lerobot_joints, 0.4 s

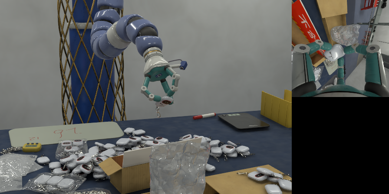R joints 33 7 13 26 20 -26 48, 681 -707 1037, 55 -45 -71, 5 -82 57, 34, tips 0 -32 133, 15 9 129, -22 14 132. Torso joints 788. Camera 1153 -1696 1323, -47 85 -25, 87 49 1
{"j1.pos": 33.4, "j2.pos": 6.5, "j3.pos": 13.1, "j4.pos": 25.9, "j5.pos": 19.7, "j6.pos": -25.8, "j7.pos": 48.2, "grip.pos": 24, "thumb_x.pos": 0.0, "thumb_y.pos": -32.0, "thumb_z.pos": 133.3, "index_x.pos": 15.4, "index_y.pos": 8.9, "index_z.pos": 128.6, "middle_x.pos": -21.7, "middle_y.pos": 13.7, "middle_z.pos": 132.3, "t1.pos": 787.8}

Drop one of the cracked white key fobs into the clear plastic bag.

{"j1.pos": 34.1, "j2.pos": 11.2, "j3.pos": 10.6, "j4.pos": 20.3, "j5.pos": 15.2, "j6.pos": -22.3, "j7.pos": 55.7, "grip.pos": 14, "thumb_x.pos": 0.0, "thumb_y.pos": -25.4, "thumb_z.pos": 130.2, "index_x.pos": 15.3, "index_y.pos": 8.8, "index_z.pos": 128.4, "middle_x.pos": -18.0, "middle_y.pos": 5.8, "middle_z.pos": 129.3, "t1.pos": 787.8}
